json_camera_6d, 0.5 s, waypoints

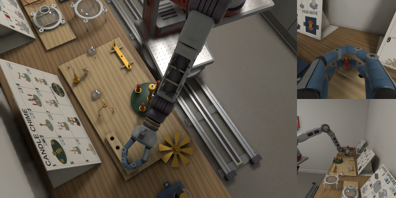R -68 232 1052, -49 87 2, -86 -48 16, 0, tips 18 -6 146, 18 7 146, -18 13 147, -18 -13 147. Base. Camera 1143, 7 -39 -92
{"arm": {"position": [-0.068, 0.232, 1.052], "rotation": [-0.144, -0.063, -0.988, -0.861, -0.483, 0.156], "gripper": 0.000, "thumb": [0.018, -0.006, 0.146], "index": [0.018, 0.007, 0.146], "middle": [-0.018, 0.013, 0.147], "ring": [-0.018, -0.013, 0.147]}, "base": [0.000, 0.000, 0.000]}

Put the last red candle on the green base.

{"arm": {"position": [-0.062, 0.214, 1.031], "rotation": [-0.153, -0.068, -0.986, -0.848, -0.503, 0.166], "gripper": 0.001, "thumb": [0.018, -0.003, 0.145], "index": [0.018, 0.003, 0.144], "middle": [-0.018, 0.007, 0.145], "ring": [-0.018, -0.007, 0.145]}, "base": [0.000, 0.000, 0.000]}
